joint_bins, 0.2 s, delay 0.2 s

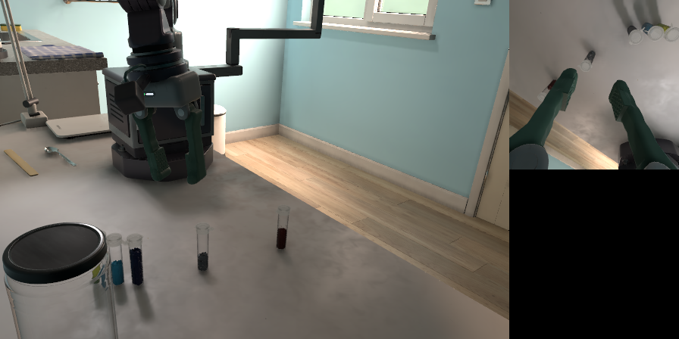R joints 26 42 101 15 36 23, 411 -161 163, 9 13 -99, -87 -48 -14, 40. Camera 868 -379 371, -74 55 -38, 58 81 4

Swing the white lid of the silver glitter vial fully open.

126 140 120 131 130 109 102
